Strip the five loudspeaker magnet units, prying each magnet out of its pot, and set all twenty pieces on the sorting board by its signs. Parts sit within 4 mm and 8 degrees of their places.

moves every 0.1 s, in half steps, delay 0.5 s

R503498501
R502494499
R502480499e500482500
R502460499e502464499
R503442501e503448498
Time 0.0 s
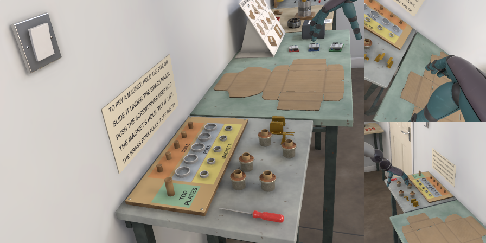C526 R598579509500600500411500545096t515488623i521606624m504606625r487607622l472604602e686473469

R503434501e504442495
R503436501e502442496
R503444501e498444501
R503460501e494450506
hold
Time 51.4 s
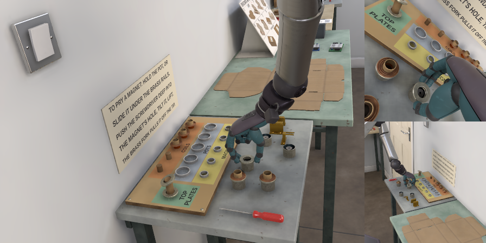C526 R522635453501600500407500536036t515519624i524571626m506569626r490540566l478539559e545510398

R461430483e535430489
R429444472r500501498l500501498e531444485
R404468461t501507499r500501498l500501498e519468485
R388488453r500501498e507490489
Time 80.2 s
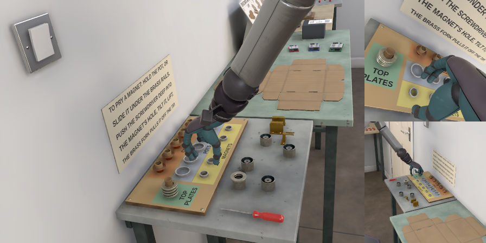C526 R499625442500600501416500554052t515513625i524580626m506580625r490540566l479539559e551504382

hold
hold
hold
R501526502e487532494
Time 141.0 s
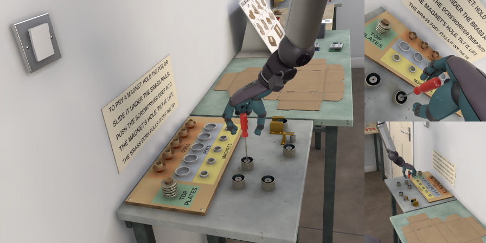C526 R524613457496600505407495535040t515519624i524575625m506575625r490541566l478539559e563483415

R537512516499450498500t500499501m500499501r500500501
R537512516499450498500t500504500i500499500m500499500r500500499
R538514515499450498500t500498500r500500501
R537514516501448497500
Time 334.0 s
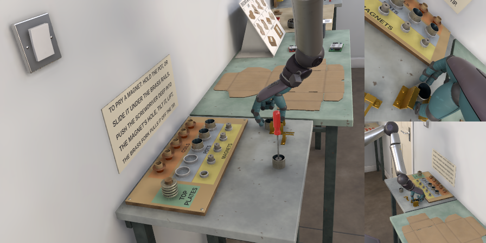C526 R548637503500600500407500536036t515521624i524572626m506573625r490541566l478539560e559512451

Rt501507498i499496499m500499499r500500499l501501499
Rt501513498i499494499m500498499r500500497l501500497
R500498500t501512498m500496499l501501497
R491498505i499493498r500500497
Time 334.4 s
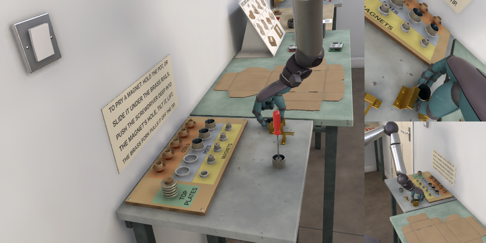C526 R548637503500600500407500536027t515523625i524565626m506567626r490541566l478539560e559512451

R480500509r500500497l501501497
R470500512
R468496513r500500497l500500498
R477480508r500501497l500500498
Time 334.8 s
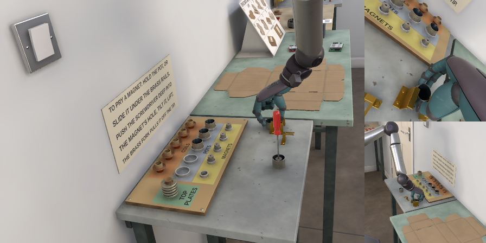C526 R548637503500600500407500536026t515524624i524565626m506567625r490541564l479539558e559512451

R486458503
R482432492r500501497l500501498e503448466
R470418480
R440432460
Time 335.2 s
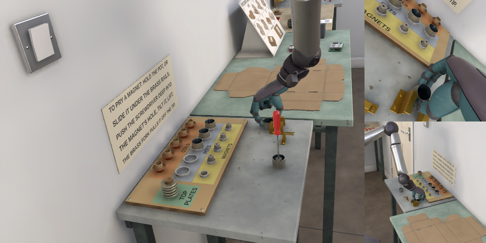C526 R545637505500600500407500536026t515524624i524564626m506566625r490540561l479540555e559513451

R416460442r500501499l500501499
R398484430
R390496425
R388498426
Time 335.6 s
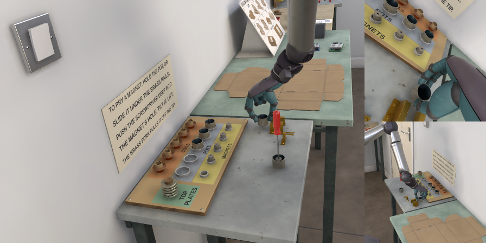C526 R541631505500600500407500536026t515524624i524564626m506567625r490541558l478541552e560506447

R387498424e473502437
R387498424
R387498424
R390498425
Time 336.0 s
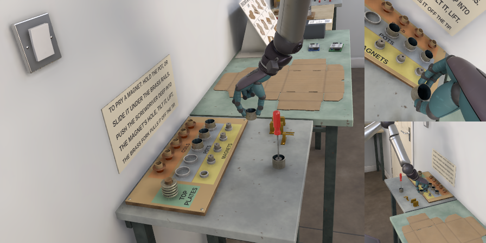C526 R528624497500600500407500536026t515524624i524564626m506567625r490542556l478542551e557501437

R390498425
R392500428
R400504433501500502500
R428522451
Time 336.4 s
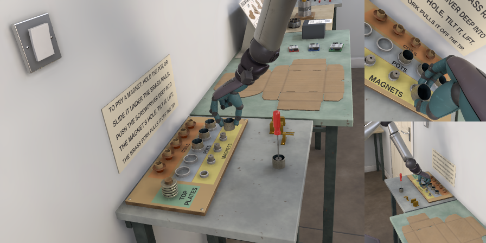C526 R510624484500600500407500536026t515524624i524564626m506567625r490542556l478542551e553501428

R458538471e474544483
R484536488
hold
hold
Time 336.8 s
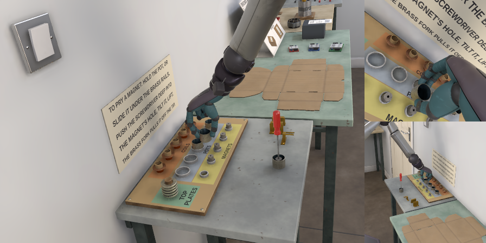C526 R492624472500600500407500536026t515524624i524564626m506567625r490542556l478542551e551503423

hold
hold
hold
R503502498496500493500
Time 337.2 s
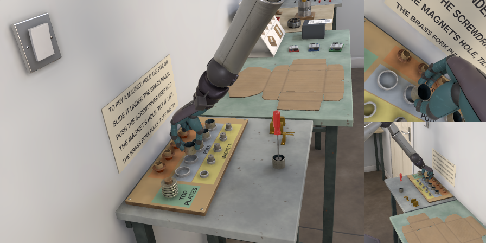C526 R484629467500600500407500536026t515524624i524564626m506567625r490542556l478542551e548508420

R500502500496500489500
R497500502493500483500
R495500503493500479500
R498502501493500479500e474538455
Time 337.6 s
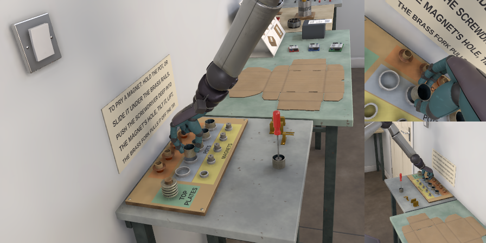C526 R484630467500600500407500536026t515524624i524564626m506567625r490542556l478542551e547508420

R499504498494502481500
R502504499
R503506501
R499506503499500498500
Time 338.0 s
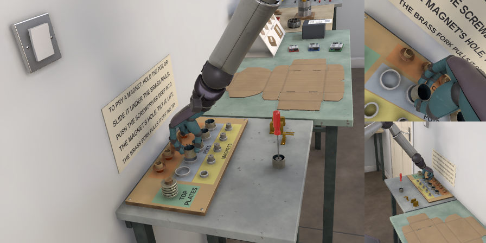C526 R484630467507600497407508536026t515524624i524564626m506567625r490542556l478542551e548509422

R496506505
R498504504503500510500
R502504499506500519500
R509502495507500524500e525466560
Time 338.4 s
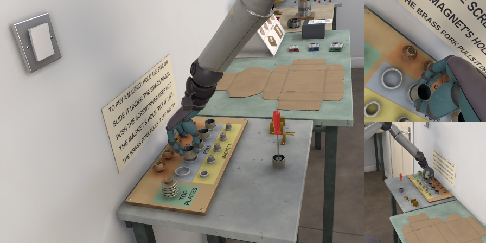C526 R484631467516599494408517536026t515524624i524564626m506567625r490542556l478542551e545514416

R511502496508500523500t502511498i499495499m500496498r500501499e519476542
R512506498507500517500e507492512
R511508499507500512500e499502498
hold
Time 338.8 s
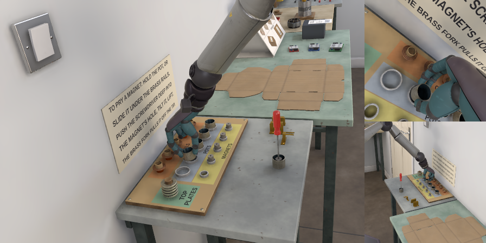C526 R483633467512599495408513536026t515524624i524564625m506566625r490542556l478542551e545513419

hold
hold
hold
hold
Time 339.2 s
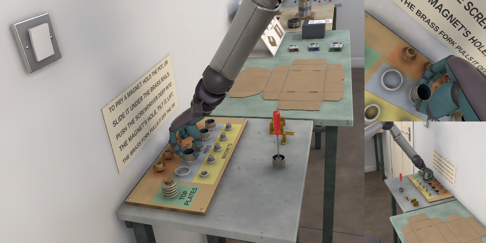C526 R484633467502600499407502536026t515524624i524565626m506566625r490543556l478542551e548510424

Rt501507498i500496499m500497499
Rt500502500i500499500m500499500
Rt500499500i500501500m500501500
Rt500497500i500504500m500504500
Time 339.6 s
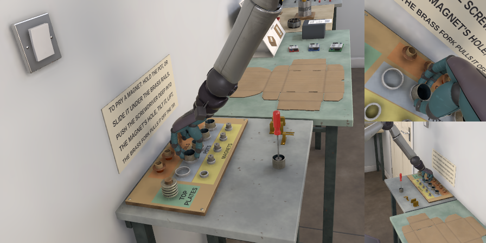C526 R484634467500600500407500536026t515525624i524565626m506566625r490543556l478542551e547510423

Rt500495500i500507500m500506500r500500501
Rt500493500i500510500m500508500r500499502l500500503
Rt500497500i500507499m500505500r500498506l501498505
Rr500499504l500499503
Rr500498506l501498505
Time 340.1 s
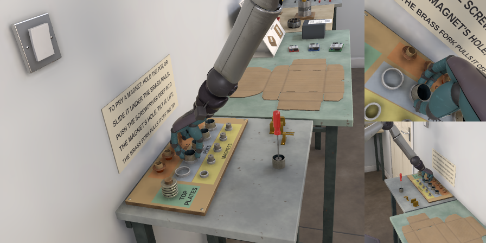C526 R484634467500600500407500536029t515522625i524566626m506568625r490543556l478542551e547510424

Rt500501500r500499505
R504492500
R505466501i500499500l500500502
R517440502t500499500i500501500m500501500
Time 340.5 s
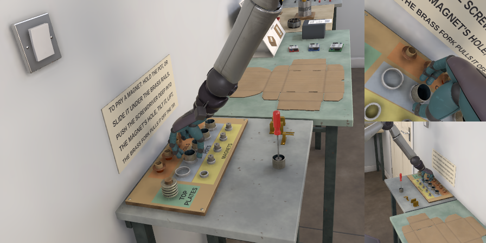C526 R484634467500600500407500536042t515518625i524575625m506575625r490541561l478540555e547510424

R550432506r500500501
R590442508
R624460515
R636470517e519456473
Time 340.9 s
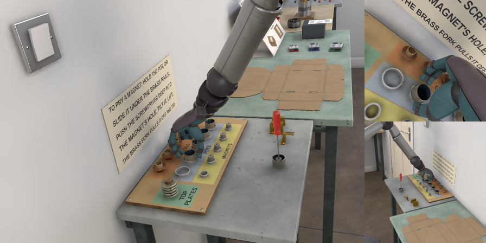C526 R484633467500600500407500536041t515519625i524575625m506575625r490540565l479539559e547510424

R641476516
R642478515
R644482510501500502500
R643484501503498505500
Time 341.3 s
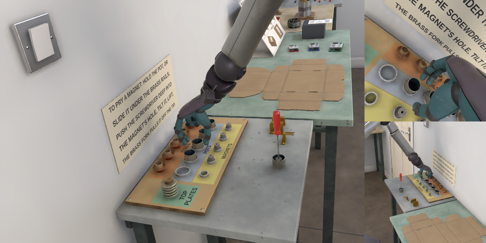C526 R495623468500600500407500536043t515518624i524576625m507576625r490540566l479539560e553499422

R640490480504494511500e506492499
R634494460505492518500e497504499
R617496451506492519500e490516503
R594498455505494518500
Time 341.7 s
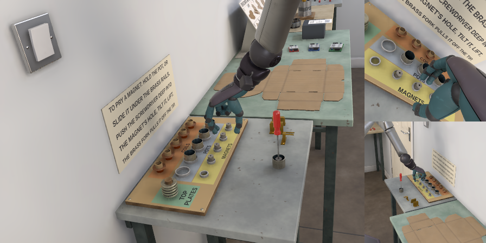C526 R517620471500600500407500536043t515518624i524576625m507576625r490540566l479539560e556493420

R560498472504496511500
hold
hold
R503500498
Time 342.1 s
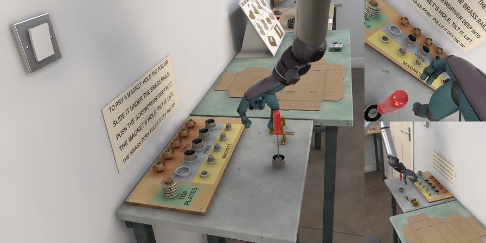C526 R536618467493600502406493533043t515518624i524576625m507576625r490540566l479539560e557492420

hold
Rt500501500i499499500
R500500484499500498500
R495502464501500497500t500502500m500499500
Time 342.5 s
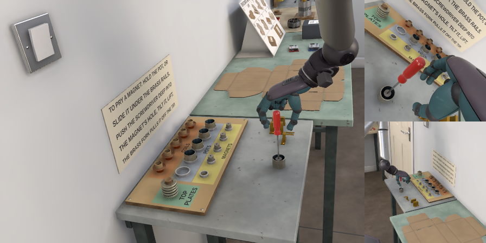C526 R545618463486599505406486531043t515518624i524576625m507576625r490540566l479539560e555494421

R489504444500500496500t500505500i500496500m500495500
R486506435501500495500t500505500
R489512444500500496500t500505500i500496500m500495500
R495520464t499500500i500501500m499500500
R500522484t500507499i500498500m500497500r500500499l500500499
Rt500500499i500500501m500500501r499500500l501500500
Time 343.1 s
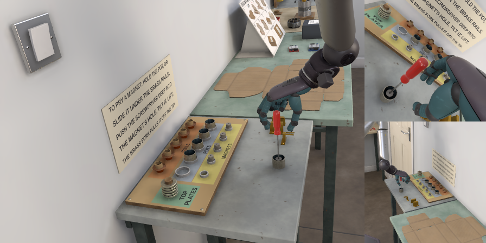C526 R545618461487599504406487531042t515519624i523575625m507576625r490540566l479539560e555494420

Rt501507499i500497500m500496499r500500499l500500499
Rt500503500i500496500m500495500r500500501l500500501
Rt500502501i500494500
Rt499502501m500496501
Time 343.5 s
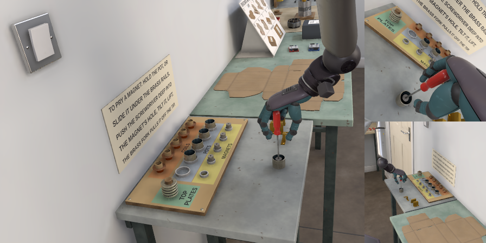C526 R543620452490599505406489531032t515524625i523572625m506571625r490540566l479539560e554493412

Rt500503500i500495500m500495500
Rt500504500i500494500m500495500
Rt500505500m500494500
Ri500495500m500495500
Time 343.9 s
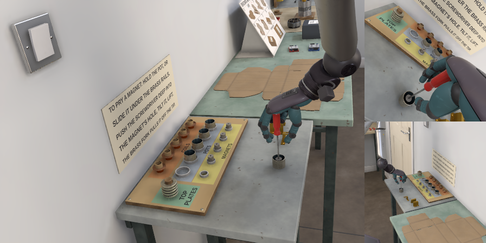C526 R543621451489599505406488531025t516529624i523570625m506567625r490540566l478539559e554495412

Rt500504500i500494500m500495500
Rt500505500i500494500m500494500
Rt500505500i500494500m500494500
Rt500505500i500494500
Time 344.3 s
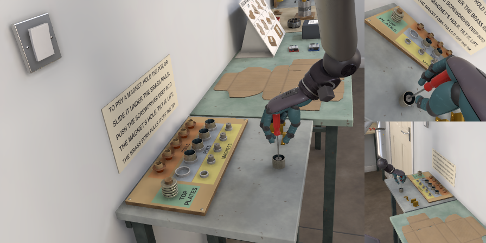C526 R543621451489599505406488531014t515532624i523562626m506561625r490540567l478539560e554495412

Rt500505500i500499500
Rt500504499i499495498m500498499r500500499l501500499
Rt501511495i497489495m499494496r500500497l501500498
Rt502520490i496485493m499491494l501500497
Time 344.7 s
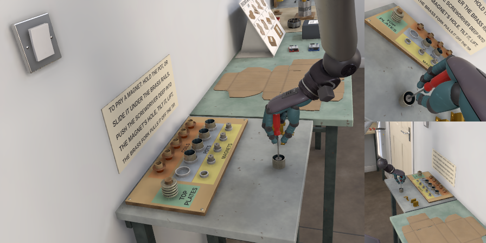C526 R543621451489599505406488531003t515537625i524556626m506554626r490540567l478539560e554495412

Rt503522489i496486493m499491494r500500497
Rt502521490i497490496m500493497r500500497l500500497
Rm500494498r500500497
Ri498490496r500500497l500500498
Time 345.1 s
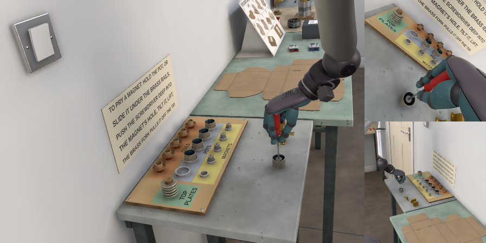C526 R542621451489599505406488531000t515540625i525557627m506550625r490540566l479539560e554495412

R505510501498500501500t502520491r500500497l501501498e489516501
R509518500495500503500l501501498
R509526500495508503500r500501497l500501498
R509532500497522502500i497488495m499493496l500500498
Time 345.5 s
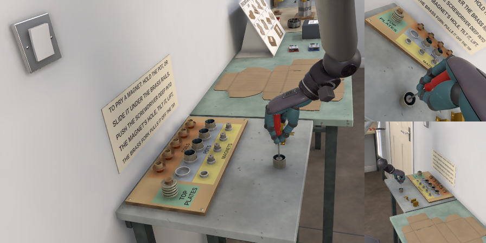C526 R543621451489599504406489531000t515543623i523553625m506547623r490540562l479539556e554495412

R506534499497536499500
R505534497498544497500r499501499l500501498
R505534497498548497500
R505532497498550497500
